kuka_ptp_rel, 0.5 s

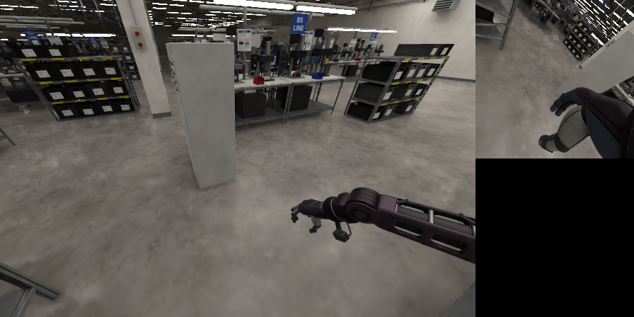R joints 85 97 -102 128 78 -40 4, 368 -306 123, 0 0 -100, 87 49 0, 42, tips 13 12 105, 20 67 105, 5 67 105, -8 34 55, -18 33 50. Torso joints 761. Base. Head -14 35. Camera 133 -25 599, 79 -20 -58, -25 -97 0

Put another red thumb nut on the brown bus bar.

PTP_REL {A1 -0.02, A2 0.01, A3 -0.03, A4 -0.15, A5 0.19, A6 0.08, A7 -0.24}
GRIP(42.6)
SET_base({forward 109.1, left -6.8, turn_left -7.37})
